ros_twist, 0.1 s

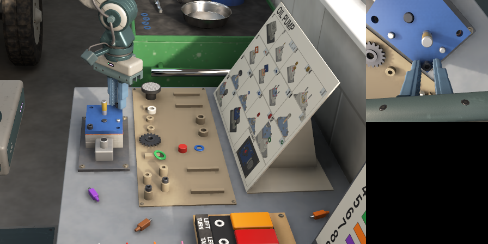R 441 -118 67, -1 0 -100, -75 67 0, 17. Base. Camera 431 -1311 766, 12 84 -53, 99 -11 5

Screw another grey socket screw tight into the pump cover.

twist: {linear: {x: 0.000, y: 0.000, z: 0.006}, angular: {x: -0.01, y: -0.01, z: 2.31}}
gripper: {position: 0.017}
cmd_vel: {linear: {x: 0.000, y: 0.000}, angular: {z: 0.00}}
